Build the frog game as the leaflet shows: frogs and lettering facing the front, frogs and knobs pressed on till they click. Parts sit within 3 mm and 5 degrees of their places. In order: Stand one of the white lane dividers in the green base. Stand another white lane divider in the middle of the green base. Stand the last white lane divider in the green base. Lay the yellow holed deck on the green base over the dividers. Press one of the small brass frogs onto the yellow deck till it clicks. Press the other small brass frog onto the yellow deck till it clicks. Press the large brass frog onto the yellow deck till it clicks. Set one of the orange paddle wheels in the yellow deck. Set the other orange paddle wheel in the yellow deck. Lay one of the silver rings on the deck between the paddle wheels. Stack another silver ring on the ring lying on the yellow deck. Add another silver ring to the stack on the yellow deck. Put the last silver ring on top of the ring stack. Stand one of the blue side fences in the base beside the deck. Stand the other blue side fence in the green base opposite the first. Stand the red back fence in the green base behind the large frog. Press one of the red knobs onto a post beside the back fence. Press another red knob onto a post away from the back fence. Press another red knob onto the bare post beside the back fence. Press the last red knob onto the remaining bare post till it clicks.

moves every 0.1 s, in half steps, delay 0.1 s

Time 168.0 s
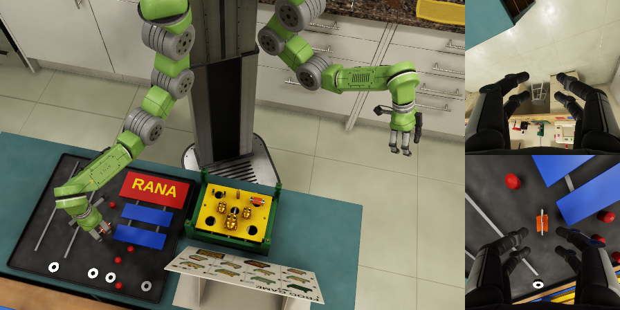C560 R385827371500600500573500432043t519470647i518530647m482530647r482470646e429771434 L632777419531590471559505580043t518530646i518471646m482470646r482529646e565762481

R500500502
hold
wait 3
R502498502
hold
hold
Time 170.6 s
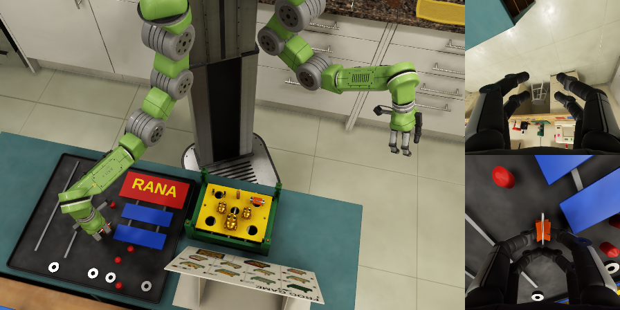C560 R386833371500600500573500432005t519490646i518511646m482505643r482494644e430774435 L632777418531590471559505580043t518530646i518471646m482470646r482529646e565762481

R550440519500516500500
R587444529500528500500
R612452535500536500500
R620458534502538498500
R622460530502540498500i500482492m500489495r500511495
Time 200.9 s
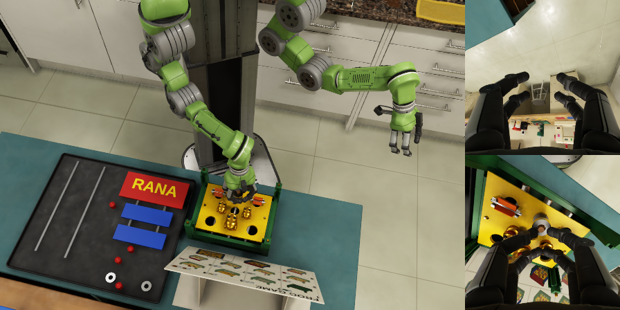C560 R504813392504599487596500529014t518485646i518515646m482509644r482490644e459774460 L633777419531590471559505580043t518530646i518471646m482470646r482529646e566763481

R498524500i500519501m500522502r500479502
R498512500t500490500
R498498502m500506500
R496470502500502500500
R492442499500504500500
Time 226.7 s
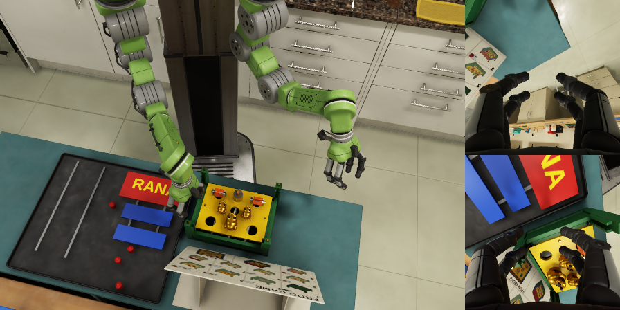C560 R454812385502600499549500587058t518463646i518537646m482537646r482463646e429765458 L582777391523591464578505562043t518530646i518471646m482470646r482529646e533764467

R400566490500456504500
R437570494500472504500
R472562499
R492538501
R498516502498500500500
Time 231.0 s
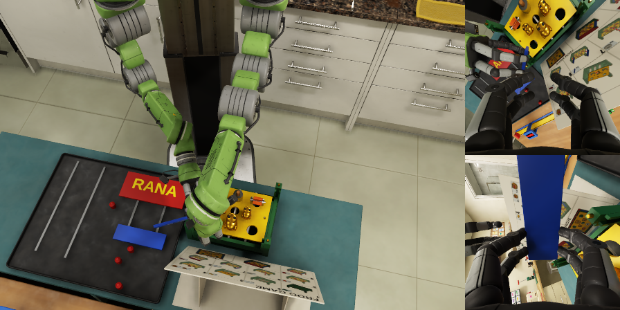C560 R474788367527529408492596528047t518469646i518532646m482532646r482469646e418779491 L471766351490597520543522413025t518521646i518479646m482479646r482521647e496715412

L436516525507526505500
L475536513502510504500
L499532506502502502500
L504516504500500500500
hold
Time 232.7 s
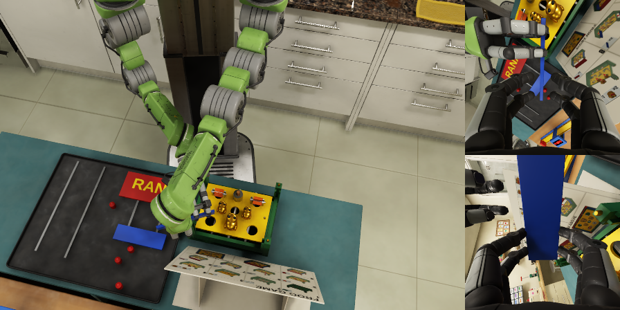C560 R474788367527528408492596527047t518469646i518532646m482532646r482469646e418779491 L460772356492596527528528408025t518521646i518479646m482479646r482521647e491717412

L516556516500502500500
L512556517t500496500
L505536512t500496500i500504500m500504500r500495500
L501520510t500496500i500504500
L501510508t500496500i500499500m500504500r500496500
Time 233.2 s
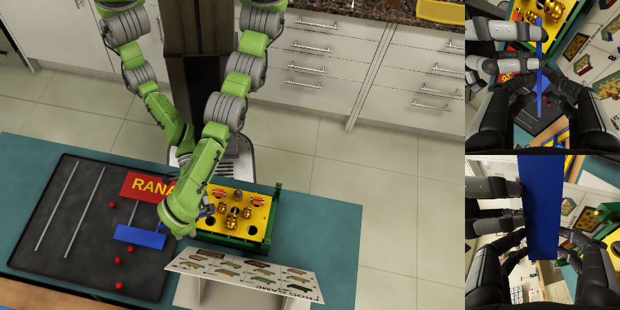C560 R475789367527528408492596527047t518469646i518532646m482532646r482469646e418779491 L462783358493596527527528408015t518514646i518484646m482484646r482514646e493728414

L500504504t500496500m500504500r500495500
Lt500496500i500498500m500499500
Lt500496500m500499500r500496500
Lt500496500r500495500
Lt500496500r500495500
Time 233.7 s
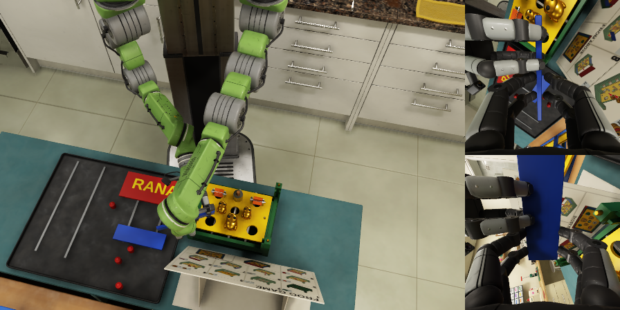C560 R474788367527528408492596527047t518469646i518532646m482532646r482469646e418779491 L461784358493596527527528408010t518508646i518482646m482483647r482508646e493728414

Lt500496500
Lt500494497i500512496m500512496r500490495
Lt500484490i500528487m500528486r500475484
Lt500475482i500540475m500541473r500463470
Lt500474481i500541473m500542471r500461468
Lt500475482m500541472
hold
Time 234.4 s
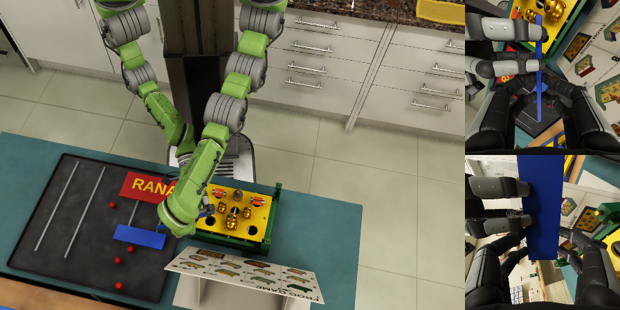C560 R474788367527528408492596527047t518469646i518532646m482532646r482469646e418779490 L461784359493596527527528408001t518503644i518486645m482486645r482503645e493728414

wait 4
L500496502
hold
hold
R501498506t501527490i500461484m500462485r500538485
Rt500510498i500484497m500484497r500516497
Rt500499500i500500501m500500501r500500501
R502500504i500501500m500501500r500499500
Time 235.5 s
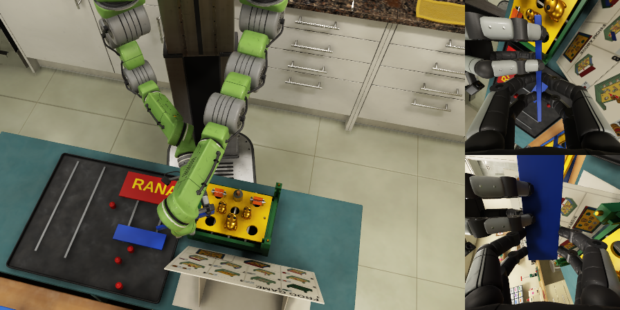C560 R474788367527528408492596527049t518467646i518533647m482532647r482467647e418779491 L461784358493596527527528408001t519503644i518486645m482486645r482503645e492728414

R501498506t500499500i500501500m500501500r500499500
R499496512t500499499i500502499m500502499r500499499
R492490535t500498500i500503500m500503500r500498500
R480486556t500498500 L502494504
R458500565498508500500i500502500m500502500r500498500 L504472498t500476483
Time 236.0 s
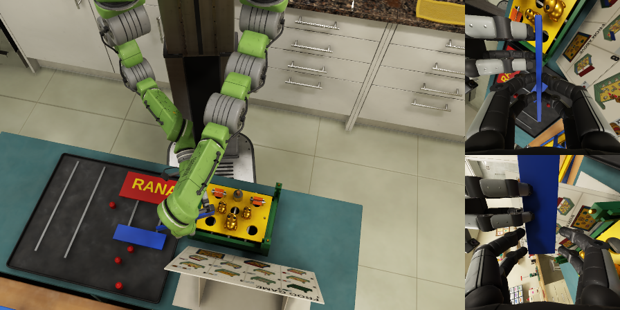C560 R472787373527528408492596527056t518464646i518536647m482536647r482464647e414778496 L461784358493596527527528408001t519503644i518486645m482486645r482503645e492728414

R437524557500516500500 L513450493500496500500
R425554518500524500500t500499500 L548458501498482496500
R425578478502530502500 L584484515495466490500
R429586457524534502500 L611510527493454489500
R433578455551532503500 L622526534493448489500
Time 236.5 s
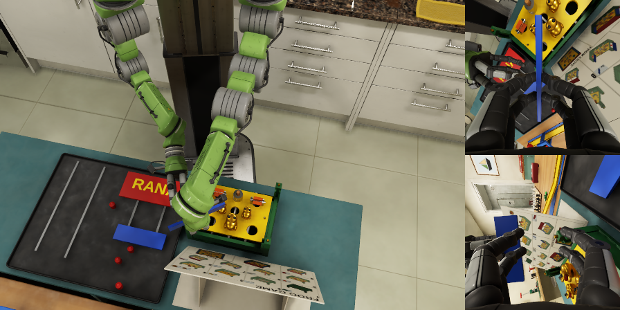C560 R453802375506535406498594535058t518463646i518537647m482537646r482463646e412780502 L476777359492597521548522415001t519503644i518486645m482486645r482503645e501728420

R442564462570526501500 L627536539493446487500t500476484i500540473r500463470
R453552469580520498500e532488444 L625536539493444487500e557550563
R459542470586516495500e528494437 L623536538493444487500e553538561
R460540468588516493500e526492417 L618536536493446487500e548530557
R464536467586516491500e520484405 L610536533495450486500e539532550
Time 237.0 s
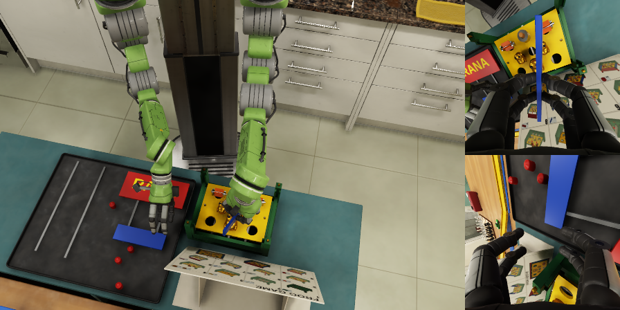C560 R439819368496586449511551585058t518463646i518537647m482537646r482463646e424776474 L509786368495599509585509448001t519503644i518486645m482486645r482503645e517742437

R467534469580516492500 L600532530495456486500
R471532475568514493500 L583528526497464488500
R478530482548510493500 L562528520497472492500
R485528493530506495500 L538524516498482496500
R492512501 L517514510
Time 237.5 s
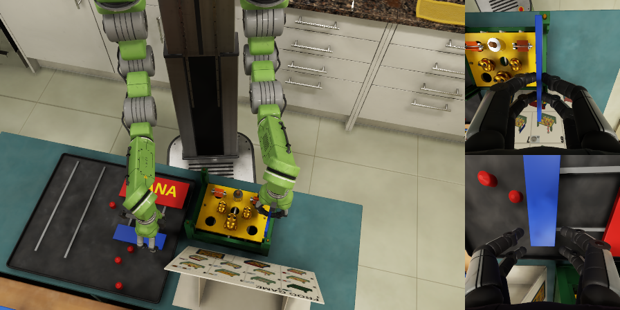C560 R432828363500600500522500597058t518463646i518537647m482537646r482463646e425765441 L529795373500600504597501476001t519503644i518486645m482486645r482503645e523750446

R496504504 L503506506500498498500
R498504504
L498502502
hold
hold
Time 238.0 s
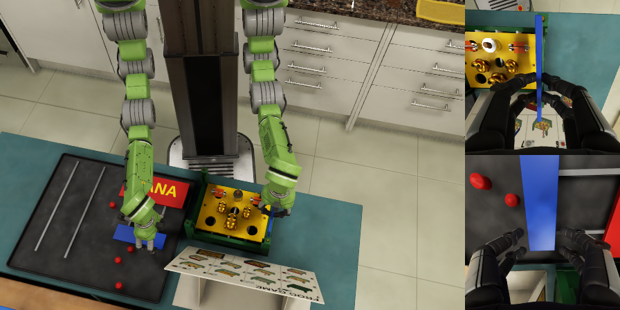C560 R432829364500600500523500597058t518463646i518537647m482537646r482463646e425765441 L530796373501600504597500477001t519503644i518486645m482486645r482503645e523751446

L500498502
hold
hold
R500498502
R498498502 L498500502
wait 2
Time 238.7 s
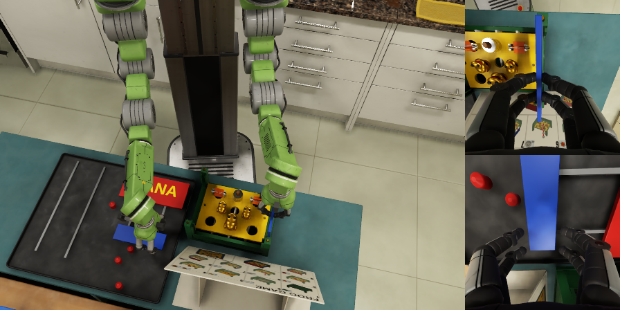C560 R432829364500600500523500597058t518463646i518537647m482537646r482463646e425765441 L529796373501600504597500477001t519503644i518486645m482486645r482503645e523751446

hold
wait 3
R498512502 L503498506498502502500
R496524502500500502500 L505500510498504504500
R498528502 L505504508t500477484i500541472m500541471
R500526502 L502508502
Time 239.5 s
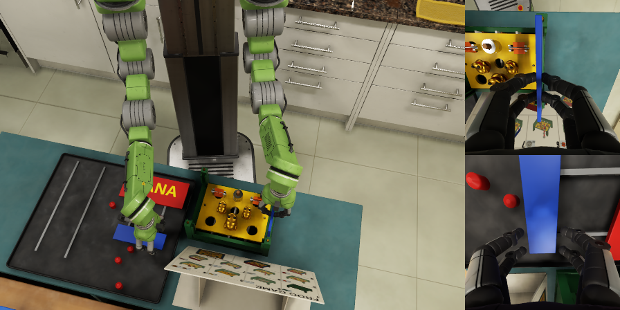C560 R431833364499600501523500597058t518463646i518537647m482537646r482463646e425767440 L530796374499600504597502475001t519503644i518486645m482486645r482503645e524752447

R500516502 L500508498
L498504496
L498504500496500500500
L500506504492500503500
L501508508
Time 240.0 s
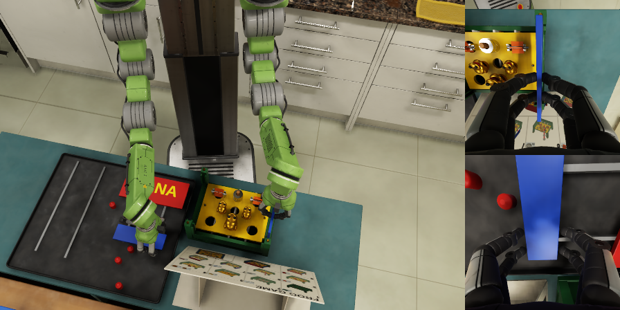C560 R432836364499600501523500597058t518463646i518537647m482537646r482463646e425768441 L530798373499600502597502475001t519503644i518486645m482486645r482503645e524755448

L501510508496500500500
L500514504
L500518502
L498512502
hold
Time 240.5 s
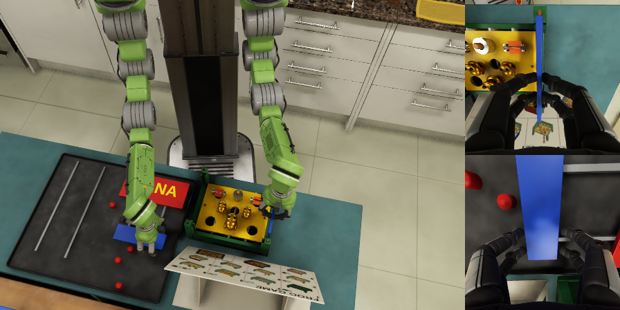C560 R431836364499600500523500597058t518463646i518537647m482537646r482463646e425768440 L530802374498600500597502475001t518503644i518486645m482486645r482503645e524758449

hold
Rt500502500i500497500m500497500r500503500 L500522502t500482489i500532481m500533481r500470480
R498496502t500508500i500492500m500492500r500508500 L500548502t500494497i500512495m500512495r500489495
R498498500t500512500i500488500m500488500r500512500 L500558502t500501500i500500501m500500501r500501500
Rt500504499i500494499m500494499r500506499 L500552504t500501500i500499500m500499500
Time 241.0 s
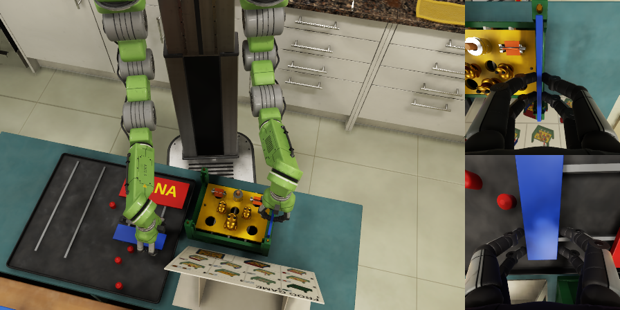C560 R431835364499600500523500597051t518467647i518534647m482534647r482466647e425767440 L530809374498600500597502475003t518504645i518486645m482486645r482505646e524762450

Rt500515496i500476493m500476493r500523494 L500532504t500501500i500498500m500498500r500501500
R500494504t500527490i500459483m500459483r500539484 Lt500501499i500498499m500498499r500501499
R502472504498500500500t500534486i500453477m500453477r500547477 L498496502t500508500i500495500m500495500r500507500
R509448505492498499500t500533487i500454478m500454478 L498492502t500516501i500489500m500488500r500517500
R526426515474490499500r500546478 L500482502t500514502i500491501m500491501r500515501
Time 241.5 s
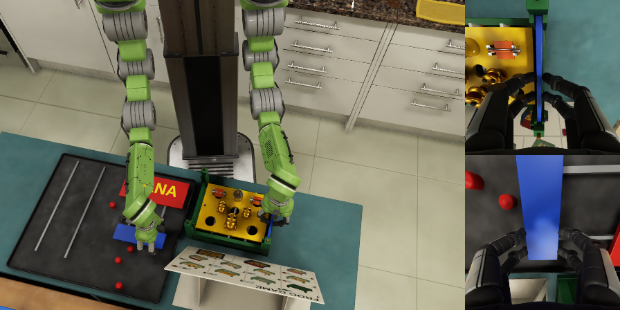C560 R432832364499600499523501597047t518468646i518532646m482532646r482468646e425767443 L530815374498600500597502475013t518510645i518481646m482481646r482509645e524764450

R547410529454484499500 L500472504i500495501m500495501
R562404540439480498500 L500450504t500503501i500500501m500501501
R569408543431476497500 L500434504i500503500m500503500
R573410543429474497500 L498430502m500503500
R573412541427474495500 L498438500i500503500
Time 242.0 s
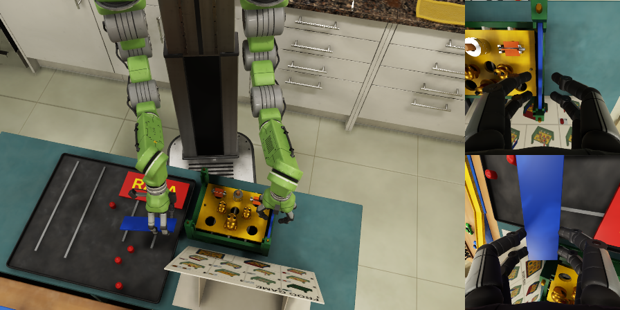C560 R446808371504588452506548588047t518469646i518532646m482532646r482469646e424775476 L530803375498600499597502475030t518522647i518475647m482476647r482522646e524758449

R572412539427476495500 L498462498
R572414539427476495500 L500486500
R572422537425474496500
R569436529431474497500
R555482490455482497500
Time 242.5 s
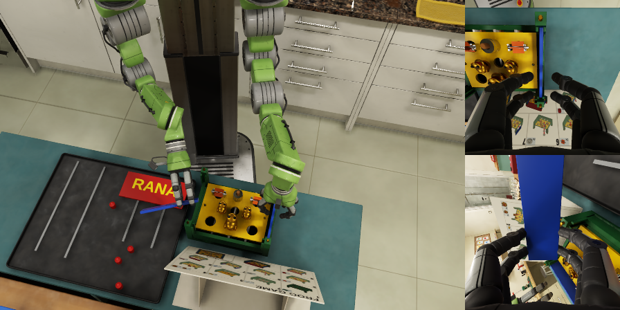C560 R466785379522540411493592540047t518469646i518532646m482532646r482469646e412781499 L530796374498600500597502475028t518522647i518478647m482477647r482522646e524755448

R539524448
R526534437
R517522450
R507510475
hold
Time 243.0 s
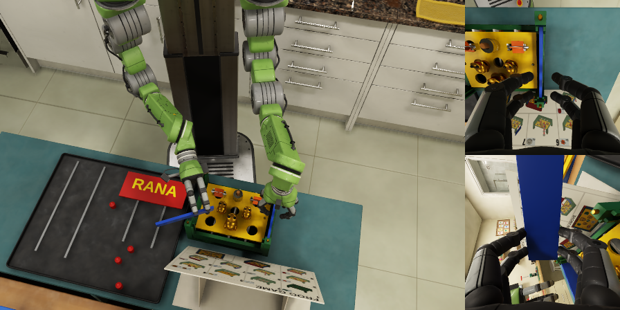C560 R474788367527528408492596527047t518469646i518532646m482532646r482469646e418785490 L530797374498600500597502475028t518522647i518478647m482477647r482522646e524755448

R498498504
hold
L498494500
L496474496500502500500
L487452489500506502500
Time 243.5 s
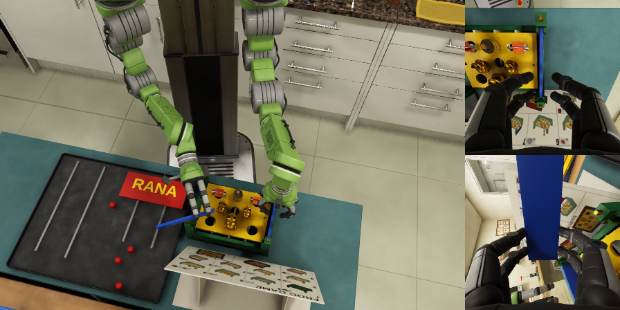C560 R474788367527528408492596527047t518469646i518532646m482532646r482469646e418785490 L530796374498600500597502475028t518522647i518478647m482477647r482522646e524753448

L457450468504520504500
R498498502e500502500 L426460447507536505500e479434436
Re502504498 L405470435509544507500e468434425
L393478437507546509500e462448420
L388474445507548509500e456452424
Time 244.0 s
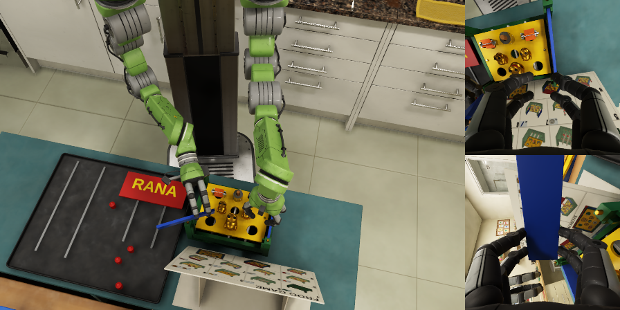C560 R474788367527528408492596527047t518469646i518532646m482532646r482469646e418785490 L513785362494600507586508450028t518522647i518478647m482477647r482522646e517738431

L387464455507548509500e450450429
L386454468507546509500e447448435
L385448480507544509500e444448443
L387442492505544510500e443440456
L390440501505544512500e442436466
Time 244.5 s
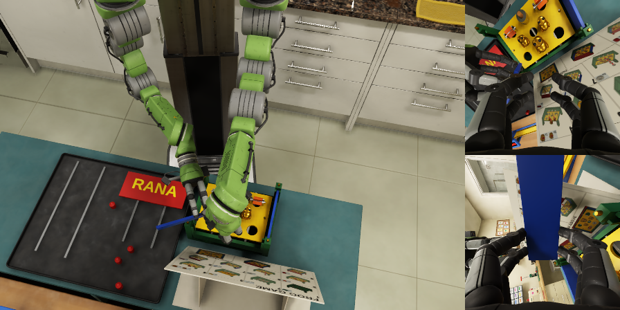C560 R474788367527528408492596527047t518469646i518532646m482532646r482469646e418786490 L483775353492598518557520420028t518522647i518478647m482477647r482522646e502723415

L393448513507542511500e443442474
L404466520507538509500e445456477
L437500515505524506500
L475530509500510504500
L496532504
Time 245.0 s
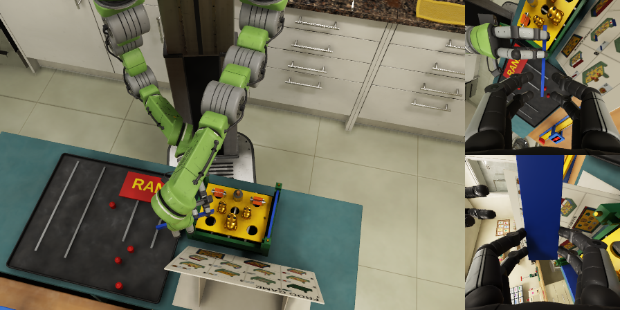C560 R474788367527528408492596527047t518469646i518532646m482532646r482469646e418785490 L459768356493596527528528408028t518522647i518478647m482477647r482522646e491715411

L504516504
L504504504
L502502504500500500500
hold
hold
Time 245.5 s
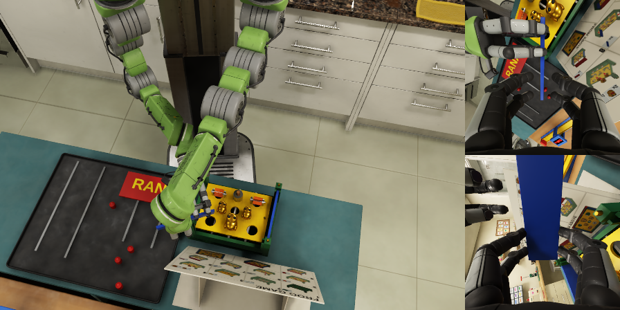C560 R474788367527528408492596527047t518469646i518532646m482532646r482469646e418785490 L459772356492596527527528408028t518522647i518478647m482477647r482522646e491717411

hold
hold
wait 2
L505498506
hold
hold
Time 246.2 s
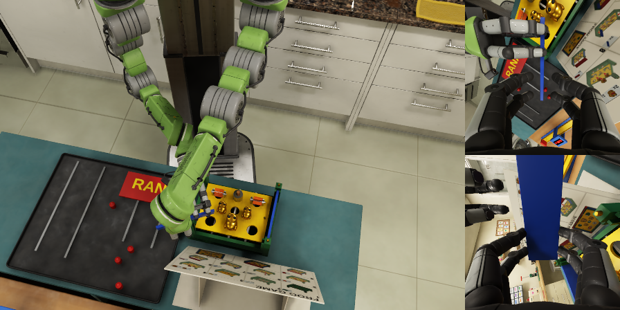C560 R474788367527528408492596527047t518469646i518532646m482532646r482469646e418785490 L460772356492596527527528408028t518522647i518478647m482477647r482522646e491718412

hold
L508526515500498500500t500497500i500503500m500503500r500498500
L513552527t500495500i500505500m500505500r500496500
L509554525t500495500m500505500
L502536516t500495500i500505500m500505500r500496500
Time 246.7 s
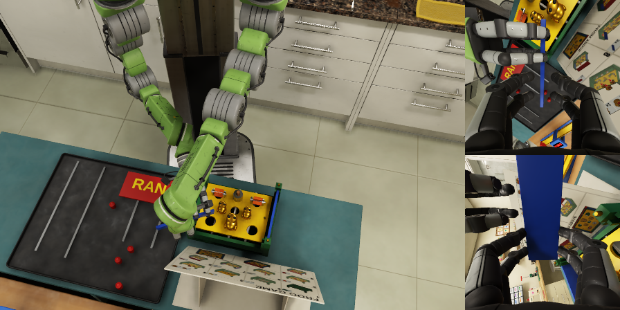C560 R474788367527528408492596527047t518469646i518532646m482532646r482469646e418785490 L461779359492596527528528408022t518519647i518481647m482480647r482520646e493727415

L499520510t500495500i500505500m500505500r500496500
L501510506t500495500i500505500m500505500r500496500
L500502504t500495500i500505500m500505500r500496500
L500500504t500495500i500505500m500505500r500496500
Lt500495500i500505500m500505500r500496500
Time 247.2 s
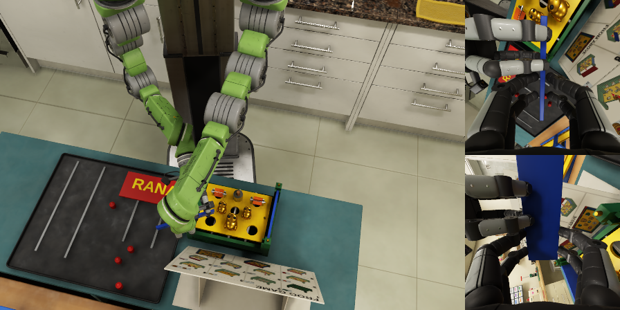C560 R474788367527528408492596527047t518469646i518532646m482532646r482469646e418785490 L461783360492596527528528408007t518511647i518488647m482487647r482515646e493730416

L502500504t500500499i500505500m500505500r500496501
Lt500501499i500500499m500501499r500496500
Li500500499m500500499r500495500
Rt500525492i500463486m500464486r500536486 Lt500490497i500512495m500512495r500489495
Rt500509498i500487497m500487497r500513497 Lt500478490i500530484m500530484r500473484
